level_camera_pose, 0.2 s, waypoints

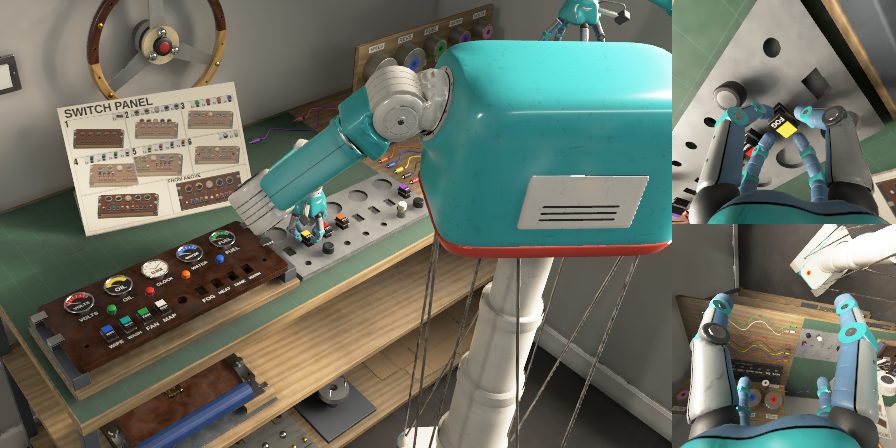R 536 639 1440, 0 100 0, -100 0 -9, 126, tips 0 -73 123, 72 0 123, 0 72 123, -72 0 123. L -6 1071 1322, 0 100 0, -76 0 -65, 34, tips 0 24 123, 24 0 123, 0 -24 123, -24 0 123. Base. Camera 1111, 4 62 79, 100 -6 0
R634660610500600500400500491126t500500500i500500500m500500500r500500500 L499768581500600500424500435034t500500500i500500500m500500500r500500500 B500500500

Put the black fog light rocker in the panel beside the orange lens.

L499768581500600501424500435035
